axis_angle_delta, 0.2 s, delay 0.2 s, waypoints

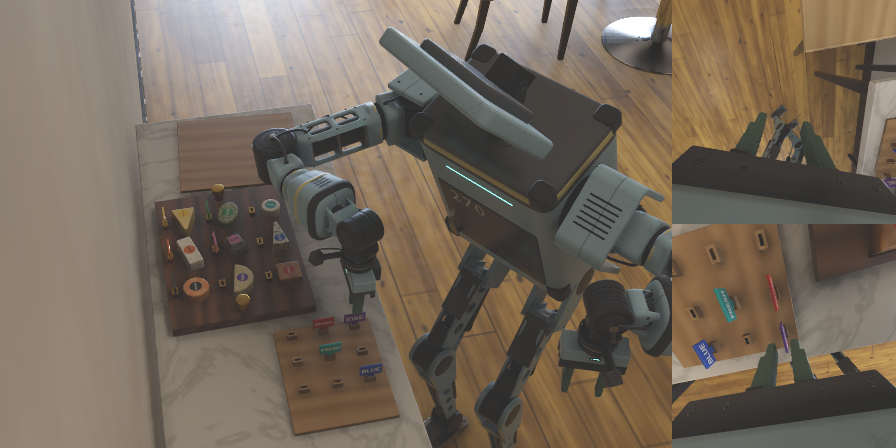R 417 -83 88, 1 -1 -100, -53 -85 0, 19. L 328 392 182, 0 0 -100, 59 -81 0, 48. Base. Camera 1306 750 1441, -52 -52 -68, -72 70 1

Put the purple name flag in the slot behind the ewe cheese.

right position: -0.1 0.0 -1.4; rotation: 0.74 -0.08 -0.67 0.3
left position: 0.0 0.0 0.0
base: 0.0 0.0 0.0
